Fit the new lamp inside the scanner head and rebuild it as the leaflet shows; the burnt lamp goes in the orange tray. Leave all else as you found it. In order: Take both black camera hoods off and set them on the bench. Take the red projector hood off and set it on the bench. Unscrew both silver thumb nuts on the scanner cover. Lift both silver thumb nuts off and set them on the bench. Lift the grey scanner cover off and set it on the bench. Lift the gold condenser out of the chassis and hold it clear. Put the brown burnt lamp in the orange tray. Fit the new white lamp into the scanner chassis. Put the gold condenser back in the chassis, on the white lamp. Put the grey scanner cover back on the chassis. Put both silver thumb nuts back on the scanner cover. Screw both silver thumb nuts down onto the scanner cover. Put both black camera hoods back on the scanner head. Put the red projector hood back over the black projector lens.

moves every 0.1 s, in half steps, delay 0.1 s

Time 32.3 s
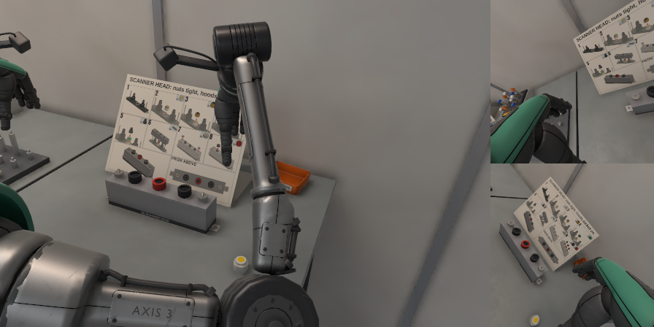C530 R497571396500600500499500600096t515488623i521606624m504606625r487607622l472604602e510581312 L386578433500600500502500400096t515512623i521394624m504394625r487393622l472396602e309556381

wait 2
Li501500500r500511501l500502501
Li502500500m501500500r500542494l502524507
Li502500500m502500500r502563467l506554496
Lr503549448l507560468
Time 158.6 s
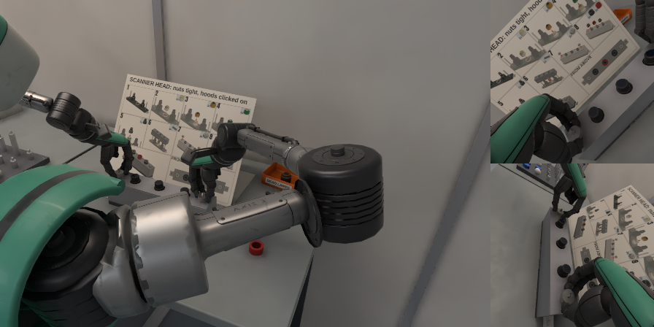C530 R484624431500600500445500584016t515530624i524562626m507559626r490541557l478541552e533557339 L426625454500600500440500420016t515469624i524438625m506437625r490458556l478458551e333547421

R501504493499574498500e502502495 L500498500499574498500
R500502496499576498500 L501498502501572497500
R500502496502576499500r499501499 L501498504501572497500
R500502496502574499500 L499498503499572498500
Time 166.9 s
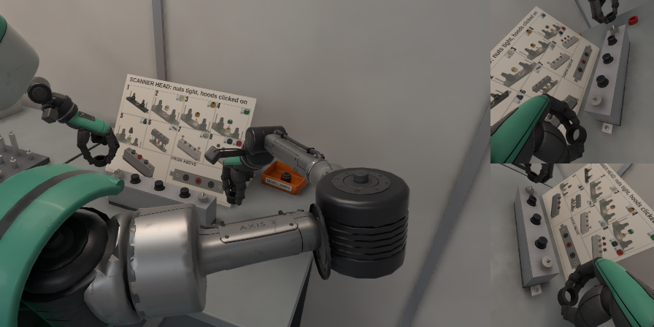C530 R502620429500600500461500592024t514527624i524568626m506565625r490543556l478542551e536559328 L412620464500600501408500461025t515475624i524435626m506435625r490458556l478459551e317557414

R432460514 L563460464t503475492i498515495m500510496e532468515
R412474518e483466543 L580474453
R402478520 L588478450
R406478518 L584478451
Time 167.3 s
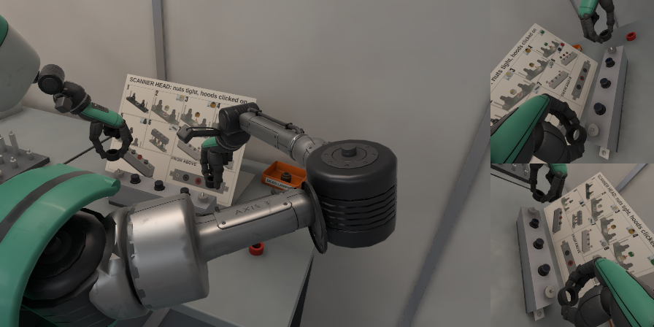C530 R485612432500600500461500592024t514527624i524568626m506565625r490543556l478542551e532552336 L427612455500600500408500461025t515475624i524435626m506435624r490457556l478459551e326549418

R420482515 L570484459
R445486509 L548488470
R475494503 L523494487
R494498500 L505498496
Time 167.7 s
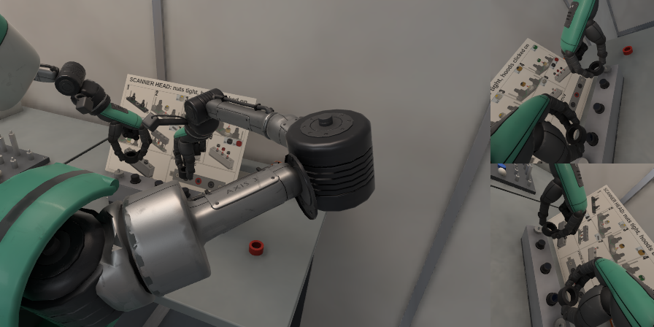C530 R473609435500600500461500592024t514527624i524568626m506565625r490543556l478542551e529549343 L438609449500600500408500461025t515475624i524435626m506435624r490457556l478459551e334546421

hold
hold
R498518501 L500516500
R498536501 L500536500
R498546501e497510510 L500548500e507508506
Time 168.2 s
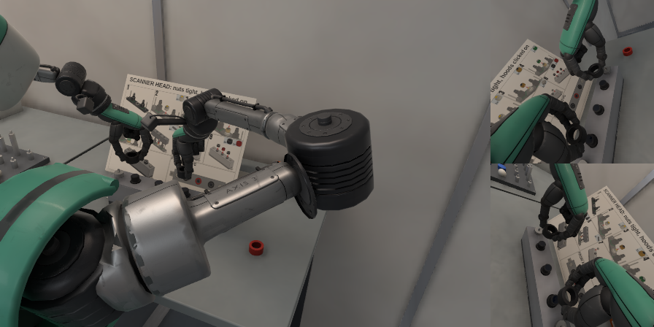C530 R473612435500600500461500592024t514527624i524568626m506565625r490543556l478542551e529550344 L438612449500600500408500461025t515475624i524435626m506435624r490457556l478459551e334547421

R498544501e497506510 L500544500
R498534501 L500534500
R498526501 L499526498
R498524501502500499500t506534487 L500524500
